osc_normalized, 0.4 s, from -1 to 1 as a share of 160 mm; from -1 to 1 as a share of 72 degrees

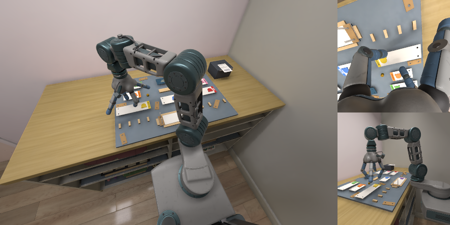R 477 214 1080, -1 -1 -100, 87 50 -1, 52, tips 0 -35 158, 124 0 138, 0 35 157, -124 0 138. Base. Head -17 53. Camera 11 142 1545, 57 -17 -80, -29 -96 0

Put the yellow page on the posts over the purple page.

[0.175, 0.235, -0.332, 0.001, 0.001, -0.337, 0.36, 0.000, 0.000, 0.000, 0.000, 0.000, 0.000, 0.000, 0.000, 0.000, 0.000, 0.000, 0.000, 0.000, 0.000, 0.000, 0.000, 0.000]
